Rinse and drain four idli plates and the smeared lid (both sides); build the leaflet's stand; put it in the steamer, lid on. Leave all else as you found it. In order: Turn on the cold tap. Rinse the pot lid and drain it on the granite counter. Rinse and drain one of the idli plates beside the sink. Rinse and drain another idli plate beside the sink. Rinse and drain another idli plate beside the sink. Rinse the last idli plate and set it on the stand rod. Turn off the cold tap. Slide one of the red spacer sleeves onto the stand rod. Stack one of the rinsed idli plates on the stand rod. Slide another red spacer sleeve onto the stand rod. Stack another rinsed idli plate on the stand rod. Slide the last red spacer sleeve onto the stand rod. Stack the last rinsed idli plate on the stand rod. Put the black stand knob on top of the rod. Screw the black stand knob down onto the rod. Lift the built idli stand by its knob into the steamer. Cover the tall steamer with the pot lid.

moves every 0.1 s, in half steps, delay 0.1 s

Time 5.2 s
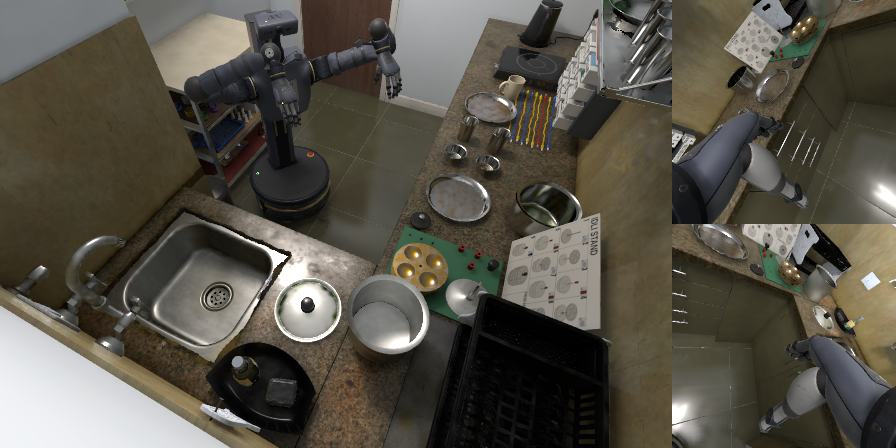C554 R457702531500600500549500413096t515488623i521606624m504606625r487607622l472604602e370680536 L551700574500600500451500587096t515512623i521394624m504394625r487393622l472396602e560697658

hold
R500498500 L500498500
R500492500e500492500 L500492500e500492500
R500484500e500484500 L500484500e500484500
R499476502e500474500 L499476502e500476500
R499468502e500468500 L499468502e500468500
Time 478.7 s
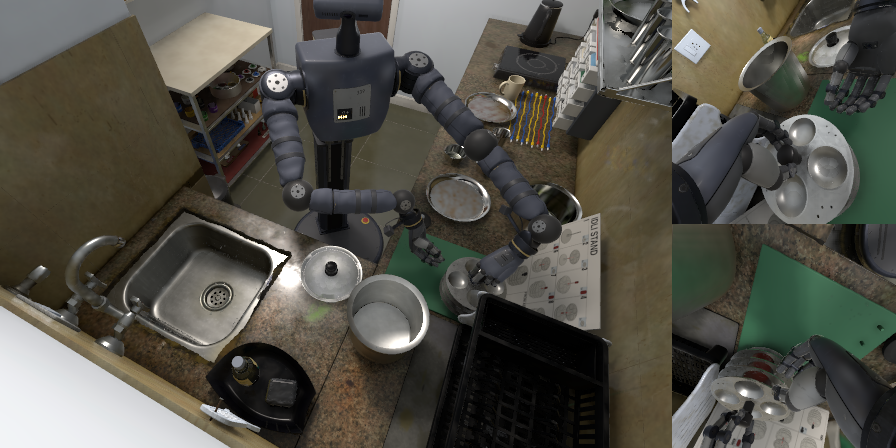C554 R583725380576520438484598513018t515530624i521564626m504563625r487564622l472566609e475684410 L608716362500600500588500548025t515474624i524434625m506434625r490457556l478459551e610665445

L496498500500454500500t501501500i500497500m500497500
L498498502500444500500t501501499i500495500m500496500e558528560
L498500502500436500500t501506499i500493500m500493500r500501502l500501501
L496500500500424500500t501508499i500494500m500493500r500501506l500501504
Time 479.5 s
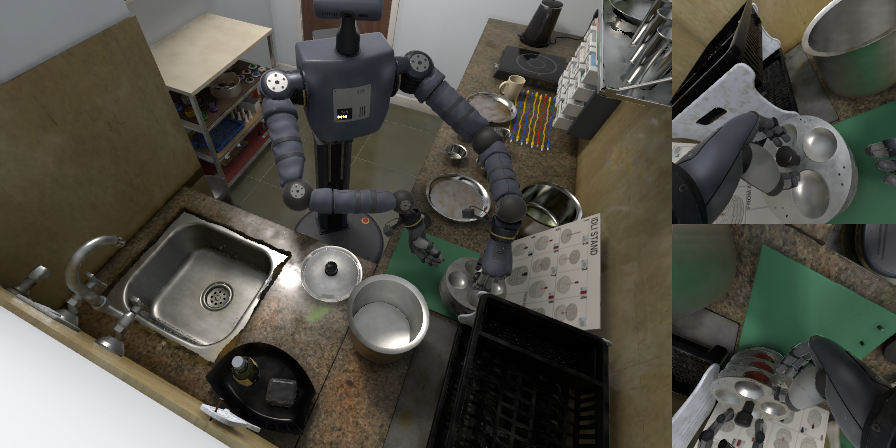C554 R583725381576520438484598513018t515530624i521564626m504563625r487564622l472566609e475684410 L607716362500600501504499600043t516483624i524425625m506424625r490459561l479460556e624678464

L500498498500398500500r500500502l500500502
L498498498500396500500r500500502l500500502
L500500500500394498500r500500502
L500500500502394498500r500500502
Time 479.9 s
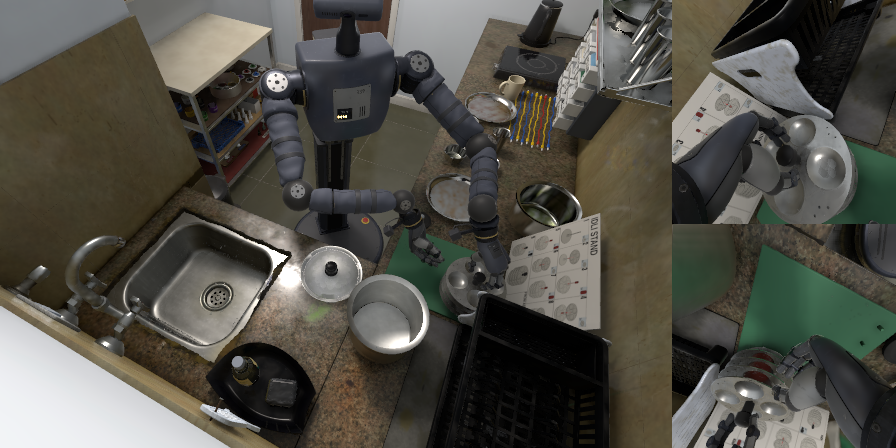C554 R583725381576520438484598513018t515530624i521564626m504563625r487564622l472566609e475684410 L607716362499600499434500575043t516482624i524425625m507424625r490459564l478460559e617681457

L500500500502398500500r500500502
L498498500502432500500
hold
Ll501501501
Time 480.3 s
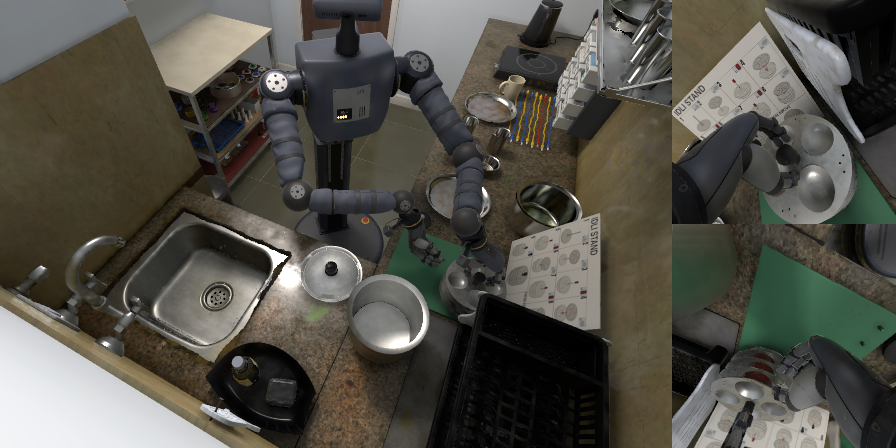C554 R582725380576520438484598513018t515530624i521564626m504563625r487564622l472566609e475684410 L607716362500600499407500535043t516482624i524425625m507424625r490459566l478460559e606680449

hold
hold
hold
L500502500t499496500i500504500m500504500
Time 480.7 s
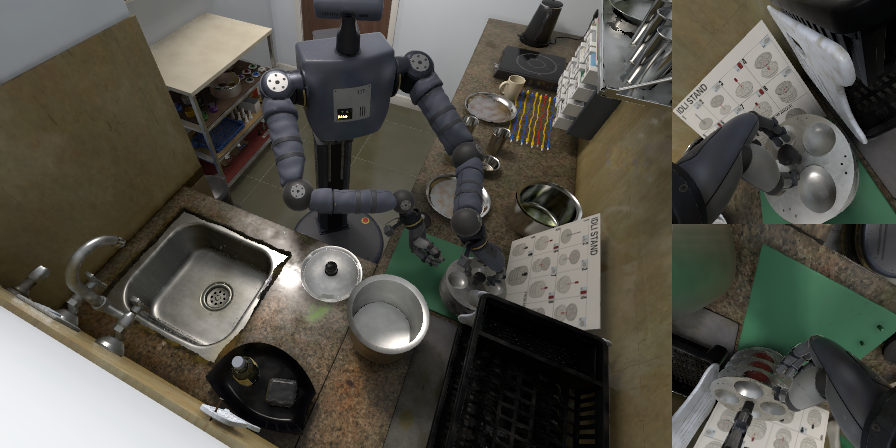C554 R583725380576520438484598513018t515530624i521564626m504563625r487564622l472566609e475684410 L607716362500600500407500536043t516482624i524425625m507424625r490460566l479461560e606680448

L504502500
Li500504500m500504500
Lt500497500i500504500m500504500
Lt500497500i500504500m500504500
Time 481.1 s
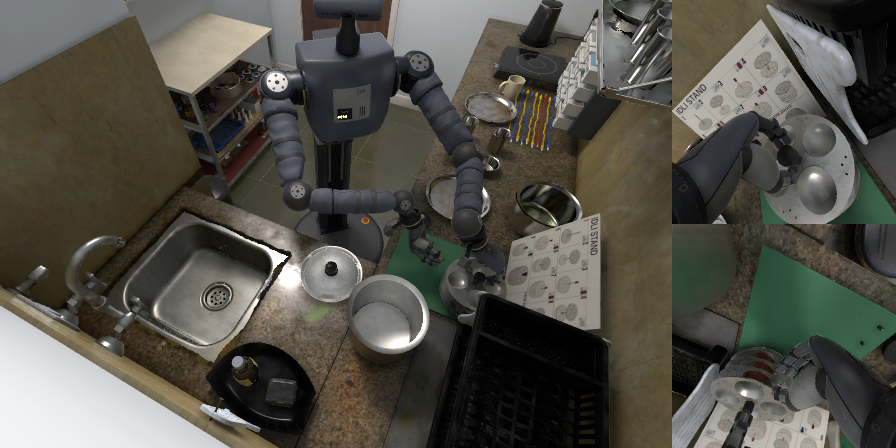C554 R583725381576520438484598513018t515530624i521564626m504563625r487564622l472566609e475684410 L608716362500600500407500536034t515478624i524430625m507429625r490460566l479461560e606680448

Li500504500m500504500
L500500500t500497500i500504500m500504500
L500502502500506500500i500499500m500504500
L500502502500542500500t500501500i500501500m499500500
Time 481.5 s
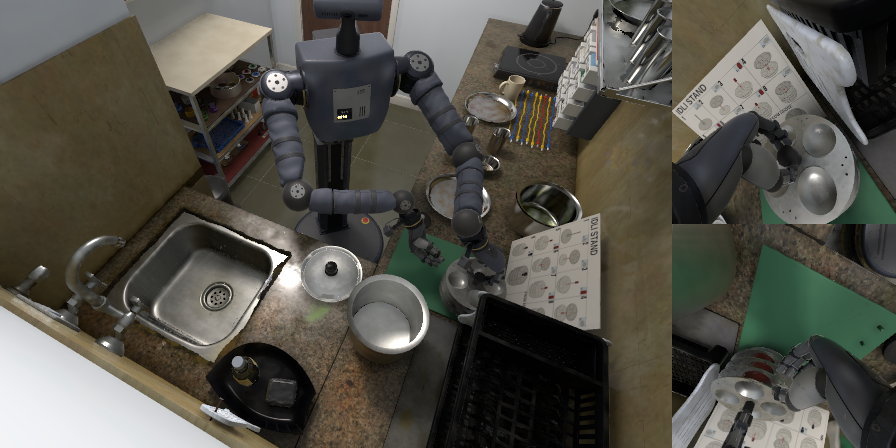C554 R583725380576520438484598513018t515530624i521564626m504563625r487564622l472566609e475684410 L608716362500600500407500537029t515476624i524433625m507433625r490460566l479461560e606680449

L500502502500580500500t501484496i499508498m499507497r500500498l500499498
L502500502500600500500t503468489i498517495m499515494r500500497l500500497
L502500502500604500500t505457481i497522492m500520491e564494558
L502500502500604500500t504459481r500500497l501500497
